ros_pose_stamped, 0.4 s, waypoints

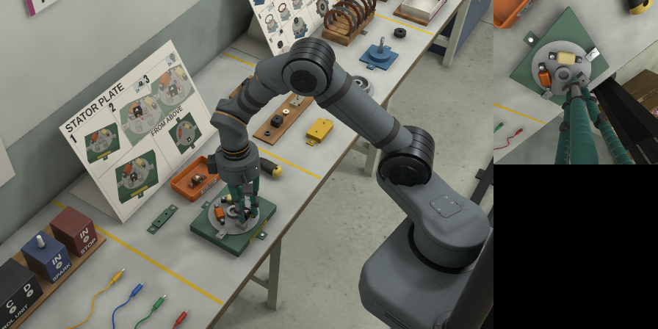R 510 110 66, -14 -2 -99, 15 -99 -1, 26. Base. Camera -126 826 1274, 45 -51 -73, -74 -67 1
pose: {position: {x: 0.5096, y: 0.1105, z: 0.0659}, orientation: {x: 0.995, y: 0.075, z: -0.071, w: 0.002}}
gripper: {position: 0.0260}
base: {forward: 0.0000, left: 0.0000, turn_left: 0.000}

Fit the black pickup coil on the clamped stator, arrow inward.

pose: {position: {x: 0.5063, y: 0.1104, z: 0.0621}, orientation: {x: 0.997, y: 0.076, z: 0.001, w: -0.004}}
gripper: {position: 0.0163}
base: {forward: 0.0000, left: -0.0001, turn_left: 0.000}
